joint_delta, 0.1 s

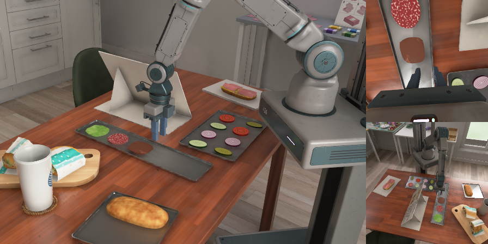R joints 10 48 -8 111 17 22 13, 507 -133 58, 0 1 -100, -70 -71 0, 33. Torso joints 558. Base. Camera 700 1059 717, -20 -87 -45, -98 20 5

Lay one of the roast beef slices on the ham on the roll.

R492550488388494563516500 B500500500
